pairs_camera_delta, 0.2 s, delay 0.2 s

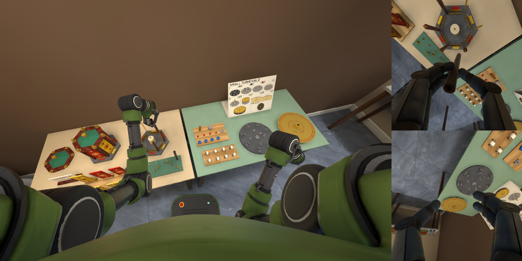R 437 122 694, 28 17 94, -75 -58 33, 61, tips 0 -40 145, 12 38 147, -12 38 147. L -249 -49 818, -2 53 85, 51 -72 47, 5, tips 0 10 144, 12 -13 146, -12 -12 146. Base. Head -3 60. Camera 1823, 0 -50 -87

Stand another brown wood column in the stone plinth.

R: position x=+0 y=+0 z=+0 grip=+1 thumb thumb_x=+0 thumb_y=-1 thumb_z=+0 index index_x=+0 index_y=+0 index_z=+0 middle middle_x=+0 middle_y=+0 middle_z=+0 | L: position x=-45 y=-88 z=+34 rotation rx=+0.0 ry=-0.3 rz=+0.2 grip=-5 thumb thumb_x=+0 thumb_y=-6 thumb_z=-3 index index_x=+0 index_y=+5 index_z=-2 middle middle_x=+0 middle_y=+6 middle_z=-2 | base forward=+0 left=+0 turn_left=+0.0
